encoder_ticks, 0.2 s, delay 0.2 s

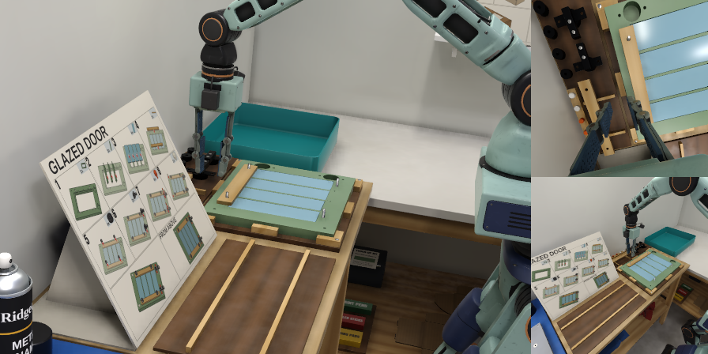R joints -8 50 -18 77 17 56 77, 627 -26 921, 0 0 -100, -100 0 0, 34. Torso joints 393. Base. Camera 198 1592 1534, 18 -92 -35, -97 -22 9
1952,2621,1844,2921,2237,2681,2924,34,393,0,0,2048

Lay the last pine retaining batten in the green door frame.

1942,2755,1849,2667,2242,2793,2999,34,393,0,0,2048
